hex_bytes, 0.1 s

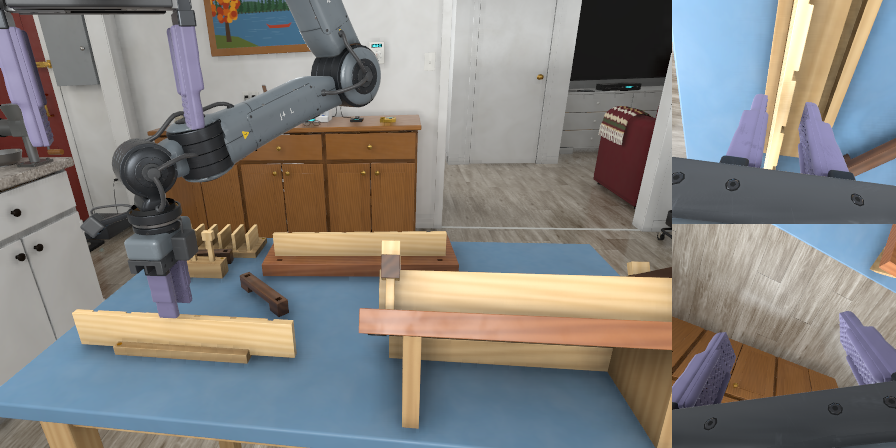R -163 37 324, 0 100 0, 89 0 46, 94. L -258 333 547, 0 100 0, 15 0 99, 30. Base. Camera 1263, -2 37 93, 100 5 0

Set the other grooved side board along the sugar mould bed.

8008008008008008000007F3808873800800800AD0800800800
